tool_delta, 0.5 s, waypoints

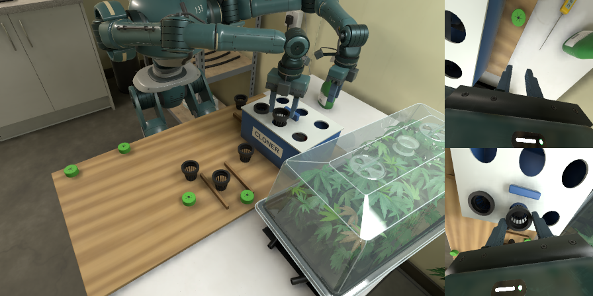R 187 492 694, -1 100 0, 89 1 -45, 53. L 387 517 815, 0 100 2, 67 -2 75, 28. Base. Camera 681, 1 68 73, 100 -1 0

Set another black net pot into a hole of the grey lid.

R501500532500500500498 B500500500
